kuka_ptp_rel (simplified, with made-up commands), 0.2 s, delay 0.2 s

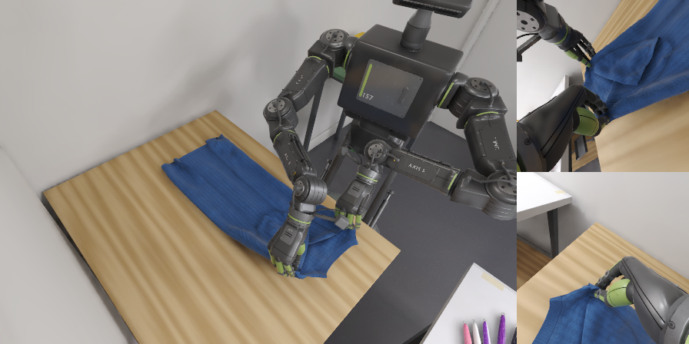R joints 70 4 -72 57 38 -64 66, 651 40 98, 0 22 -98, 99 -11 -2, 1, tips 16 37 125, 22 53 126, 9 53 126, -13 48 123, -28 49 109. L joints 82 31 -102 125 34 -91 84, 424 87 99, 7 22 -97, -98 19 -3, 0, tips 15 -43 122, 22 -58 125, 5 -57 125, -12 -51 121, -28 -53 109. Torso joints 430. Base. Camera 1034 146 875, -58 -36 -74, -58 81 6

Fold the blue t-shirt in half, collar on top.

R: PTP_REL {A1 0.14, A2 -0.12, A3 0.08, A4 -0.14, A5 0.07, A6 -0.10, A7 -0.09}
R: GRIP(0.0)
L: PTP_REL {A1 0.21, A2 0.08, A3 0.05, A4 0.18, A5 0.12, A6 -0.29, A7 -0.19}
